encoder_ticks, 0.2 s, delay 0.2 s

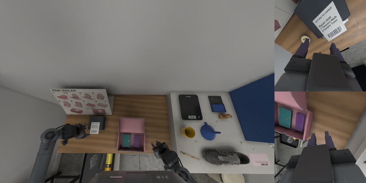R joints -49 31 -33 126 13 -51 7, 117 -134 921, 24 21 -95, 41 -91 -10, 32. L joints -32 30 18 109 -75 -55 21, 211 409 909, 2 1 -100, -78 -63 -3, 74. Torso joints 641. Base. Head 0 69. Camera 216 0 1748, 36 0 -93, 0 -100 0
1487,2401,1671,3484,2194,1469,2133,32,1679,2391,2250,3286,1198,1425,2290,74,641,0,0,2048,2047,2830

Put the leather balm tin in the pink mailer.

1487,2401,1672,3483,2195,1470,2133,32,1718,2550,2213,3159,1252,1575,2145,74,641,0,0,2048,2048,2830
